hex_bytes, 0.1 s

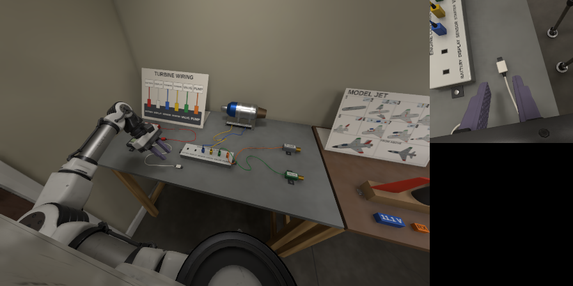R -213 467 405, 56 82 -15, -26 0 -97, 30. Camera 548, 0 70 71, 100 0 0

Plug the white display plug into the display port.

8008018A98088007F4BA6
